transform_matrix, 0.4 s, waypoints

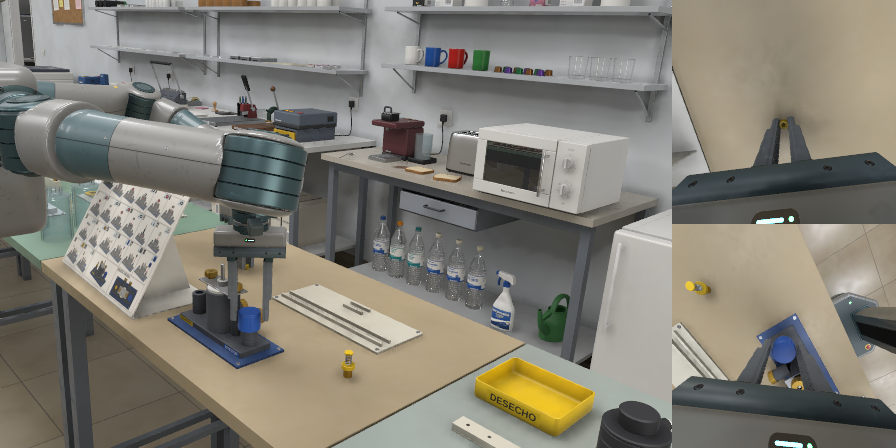R 388 -374 85, 0 0 -100, -78 62 0, 47. L 643 10 17, -1 0 -100, 100 0 0, 15. Base. Camera -245 -1275 590, 66 70 -28, 74 -67 5
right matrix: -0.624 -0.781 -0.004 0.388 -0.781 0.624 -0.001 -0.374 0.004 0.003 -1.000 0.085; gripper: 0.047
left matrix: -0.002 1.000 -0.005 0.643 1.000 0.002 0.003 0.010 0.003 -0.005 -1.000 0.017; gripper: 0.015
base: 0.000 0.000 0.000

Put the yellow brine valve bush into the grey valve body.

right matrix: 0.314 -0.949 -0.003 0.393 -0.949 -0.314 -0.001 -0.375 0.000 0.003 -1.000 0.086
left matrix: 0.003 1.000 0.003 0.642 1.000 -0.003 0.003 0.010 0.003 0.003 -1.000 0.017; gripper: 0.009
base: 0.000 -0.001 -0.001
